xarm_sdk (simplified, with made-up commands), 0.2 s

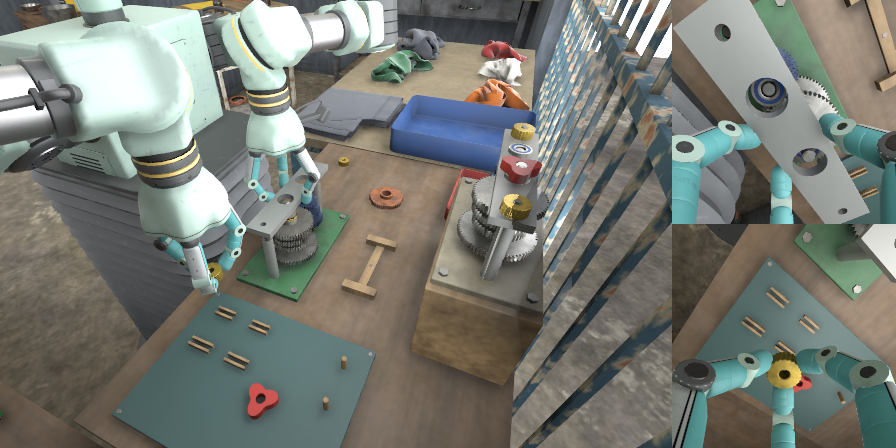R 353 -249 153, 0 0 -100, 99 15 0, 22, tips 0 -19 146, 17 10 145, -17 9 145. L 347 -39 133, 4 0 -100, 100 -4 4, 45, tips 0 39 147, 21 -16 144, -21 -15 144. Base. Camera 620 -465 494, -29 69 -66, 93 37 -2
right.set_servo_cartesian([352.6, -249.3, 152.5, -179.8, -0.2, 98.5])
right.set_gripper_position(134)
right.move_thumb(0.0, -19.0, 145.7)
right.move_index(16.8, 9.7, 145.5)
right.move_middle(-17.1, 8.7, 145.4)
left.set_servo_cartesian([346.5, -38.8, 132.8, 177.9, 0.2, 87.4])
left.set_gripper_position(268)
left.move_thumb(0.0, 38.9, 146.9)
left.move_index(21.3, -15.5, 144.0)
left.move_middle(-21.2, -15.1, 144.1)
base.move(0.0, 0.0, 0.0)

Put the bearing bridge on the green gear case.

right.set_servo_cartesian([352.5, -249.4, 152.7, -179.8, -0.2, 98.5])
right.set_gripper_position(47)
right.move_thumb(0.0, -7.7, 140.2)
right.move_index(3.3, 1.9, 138.5)
right.move_middle(-3.8, 0.3, 137.7)
left.set_servo_cartesian([347.6, -39.6, 131.6, 177.8, 0.2, 87.3])
left.set_gripper_position(177)
left.move_thumb(0.0, 19.1, 141.6)
left.move_index(19.2, -2.9, 140.9)
left.move_middle(-20.1, -4.3, 142.1)
base.move(-0.1, 0.2, 0.0)
